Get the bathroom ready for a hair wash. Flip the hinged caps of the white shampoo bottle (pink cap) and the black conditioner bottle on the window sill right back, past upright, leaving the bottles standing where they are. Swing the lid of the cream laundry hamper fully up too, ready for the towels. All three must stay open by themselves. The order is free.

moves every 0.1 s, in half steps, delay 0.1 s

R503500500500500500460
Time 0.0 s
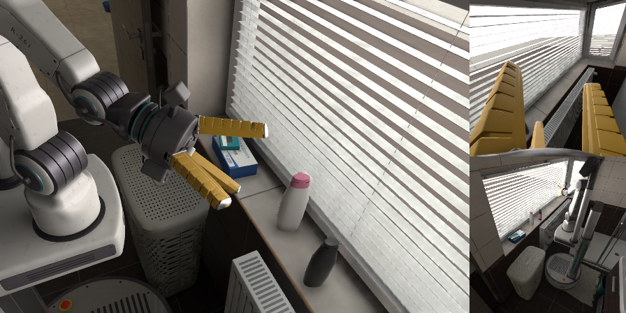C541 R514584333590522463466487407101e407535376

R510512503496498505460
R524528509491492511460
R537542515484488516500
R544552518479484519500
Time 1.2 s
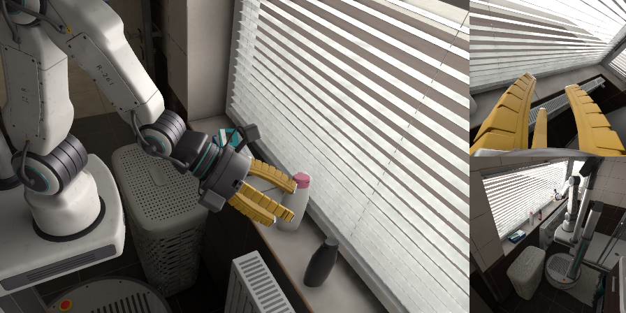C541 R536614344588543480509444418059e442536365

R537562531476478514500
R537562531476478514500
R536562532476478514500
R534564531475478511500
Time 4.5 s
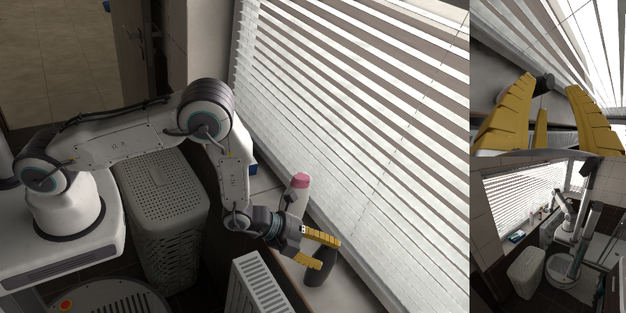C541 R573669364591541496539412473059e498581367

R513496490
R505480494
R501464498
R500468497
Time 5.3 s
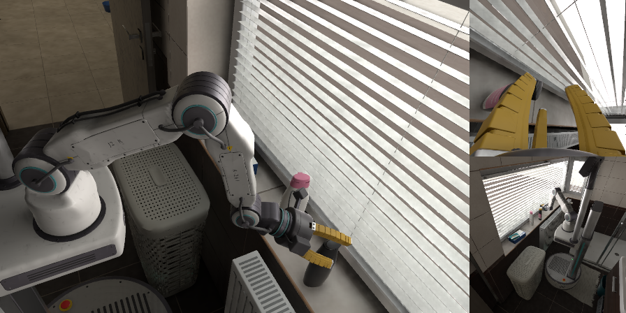C541 R576663361591541495538412472059e496576366

R500488490500502500500
R502488488
R501488486500502500500
R503490484500502500500
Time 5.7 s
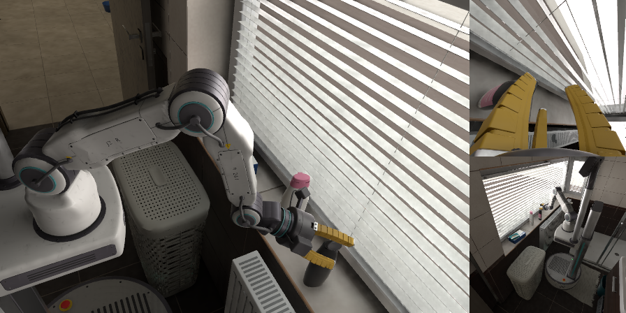C541 R577660359591541493537412471059e494574364

R503492484500502500500
R502494481500504500500
R502496481
hold
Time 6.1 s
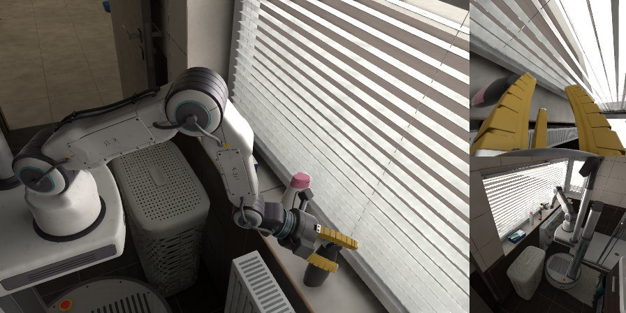C541 R577659355591541491537412470059e494574363

hold
hold
R501502493500502500500
R503504484
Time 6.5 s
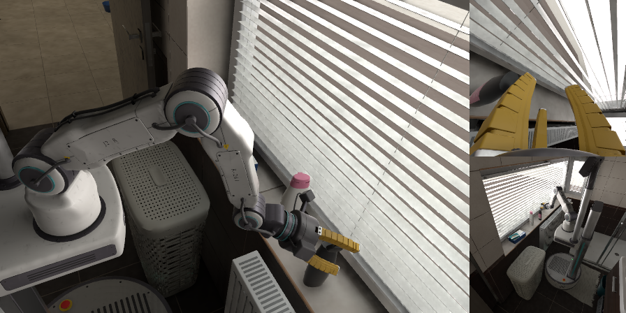C541 R577659354591541491537412470059e494574362

R502506481500504500500
R501508483
R501510486500502500500
R503510487500502500500
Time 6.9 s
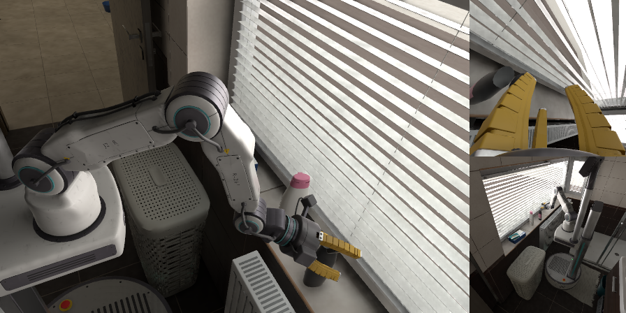C541 R578660351591541489536412470059e494575361

R502506491
hold
hold
R487488500500500503500
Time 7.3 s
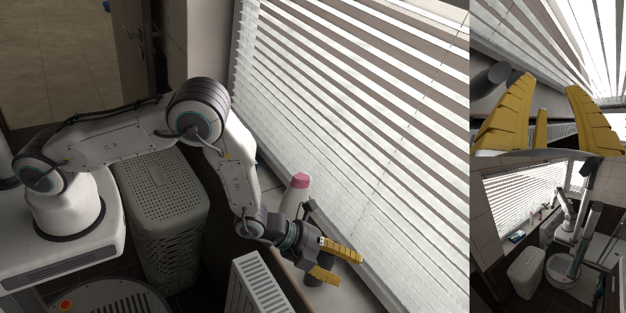C541 R578661349591541488536412469059e495576360

R475478505501500506500
R463472519501498508500
R457474540501494511500
R453478560501490511500
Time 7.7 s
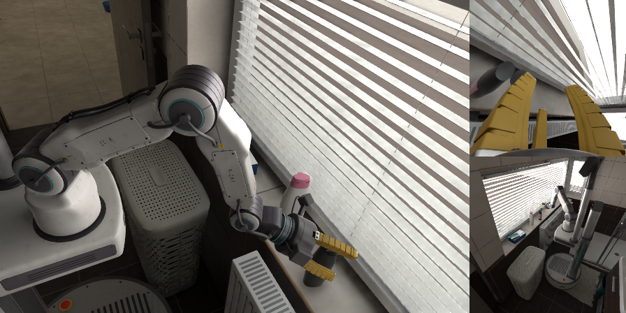C541 R572657352589545489540414469059e490568363

R454484578501486511500
R456488591500482513500
R461488598500480513500
R466490601500480510500
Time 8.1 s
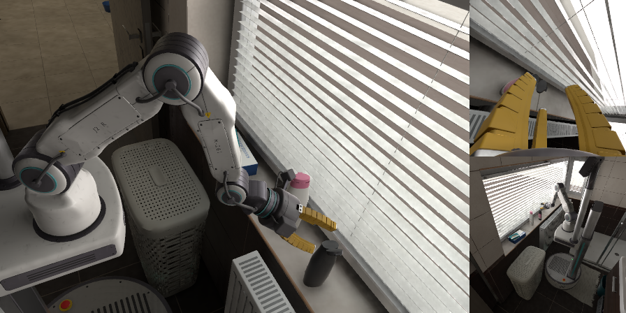C541 R562653369585553499551418474059e483559371

R470494602501478508500
R473496599499480507500
R476496592499480507500
R478498580499482507500
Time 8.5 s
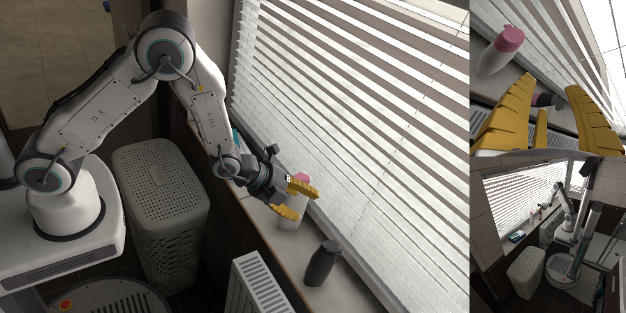C541 R557652387581557510558421482059e480557377

R481500570501484506500
R486498558499488504500
R489498548500490503500
R491500536500492503500
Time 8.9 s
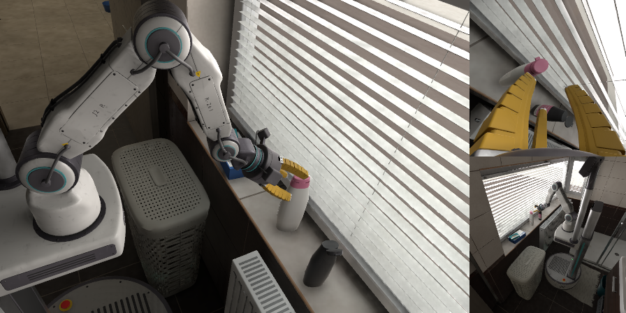C541 R553651403577561520563423490059e477555384

R492502525
R497500513500496500500
hold
hold
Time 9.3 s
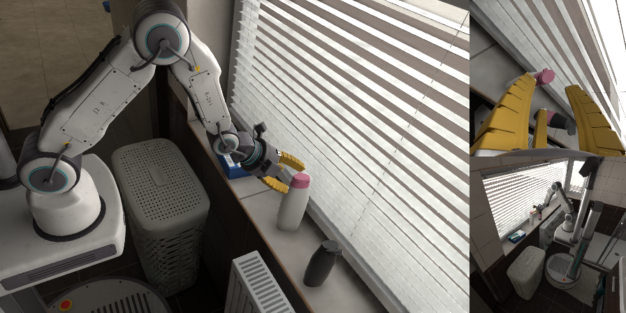C541 R552652408576562522564424492059e476555386

hold
hold
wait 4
R510512500503500497500
R520524504504500493500
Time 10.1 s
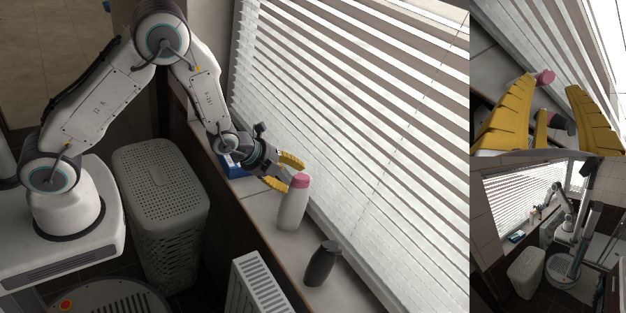C541 R552652408576561522564424492059e477556386

R531532507503500490500
R535532508504500485500
R533528507504500485500
R531520507505500488500
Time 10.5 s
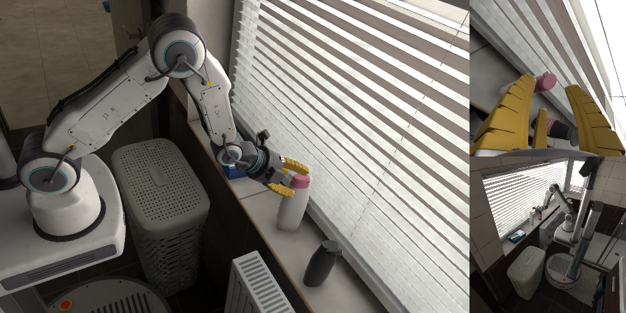C541 R558658410580555523558419490059e484563388

R528512507
R525506505
R518502500500500500500
R512496495500502500500
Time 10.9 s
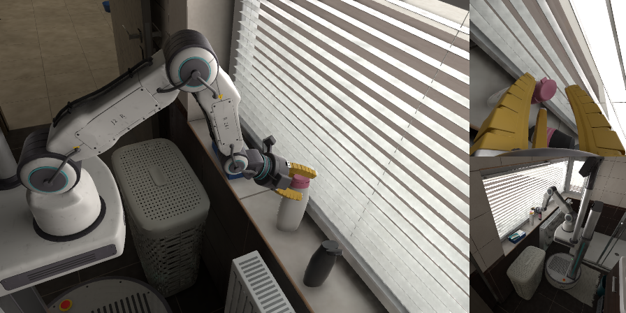C541 R564661411583550524554417489059e489569389

R505478494
R501460496
R499464494
R500478490500502500500
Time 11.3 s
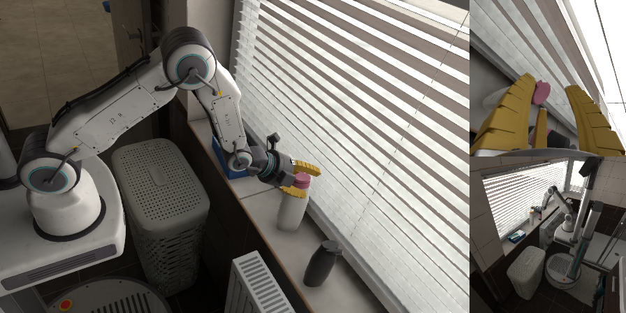C541 R565657410583550523554417488059e486566388

R502488488
R502488488500502500500
R502488488500502500500
R500488487
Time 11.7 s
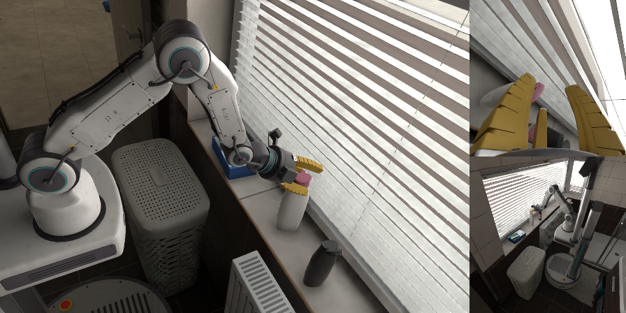C541 R566653408583550522554417488059e484563386

R501488486500502500500
R503488484500504500500
R502490481
R501492480500504500500
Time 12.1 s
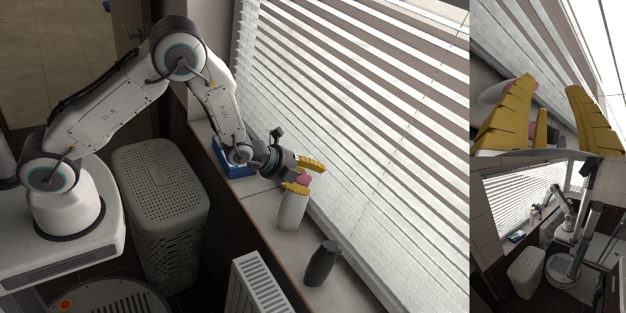C541 R566650406584550521553417487059e483562385

R502494478500504500500
R501496480500504500500
R500500487
R501500496
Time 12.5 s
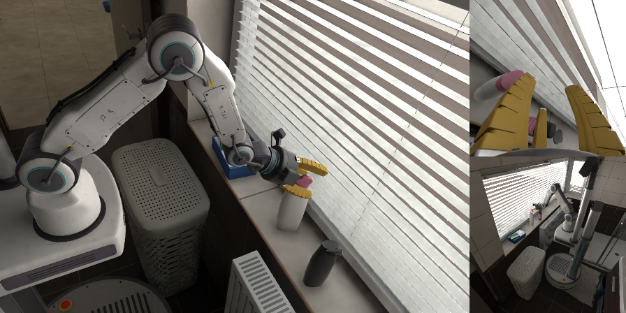C541 R566649401584550518553417485059e482560383

hold
R501500498
hold
hold
hold
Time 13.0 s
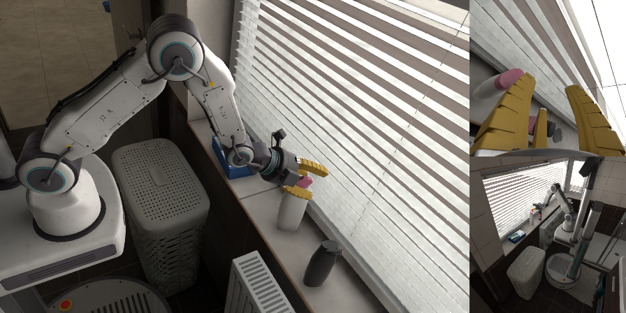C541 R566649401584550518553417485059e483560383

hold
R500500497
hold
hold
hold
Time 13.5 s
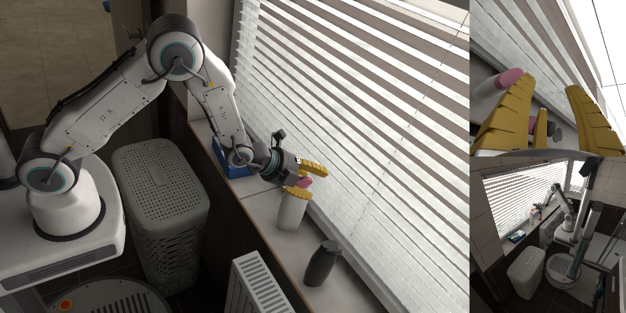C541 R566649401585550518553416485059e483560383

R502502491500502500500
R502504481500504500500
R502506478500504500500
R501506480500504500500
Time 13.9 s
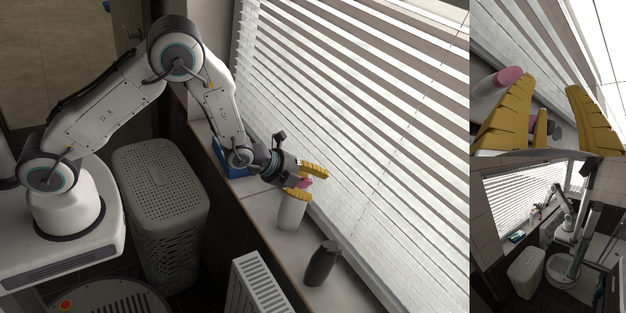C541 R566650398585550517553417484059e483561382

R502510481
R501510483500504500500
R502506488
hold
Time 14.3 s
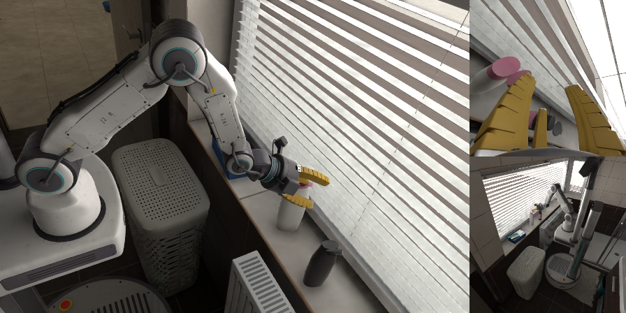C541 R566651395585550515552417483059e484562381

hold
hold
R490490497499500502500
R475478495499500504500
